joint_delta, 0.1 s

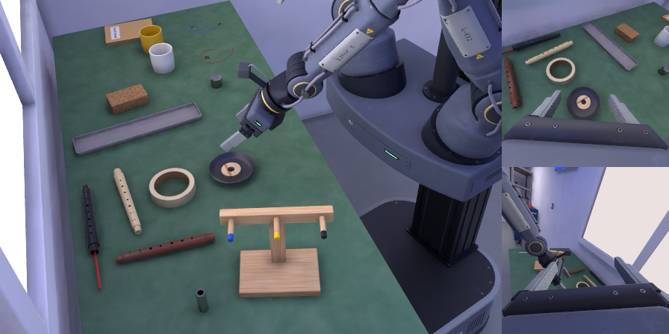R joints 52 -30 -7 141 74 81 30, 305 -248 370, 84 54 -7, 52 -76 40, 110. L joints -41 44 -6 111 1 -4 -18, 454 -131 128, 43 -52 -73, -77 -64 0, 90. Torso joints 501. Camera 901 719 926, -36 -63 -69, -84 54 -7

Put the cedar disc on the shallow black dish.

done
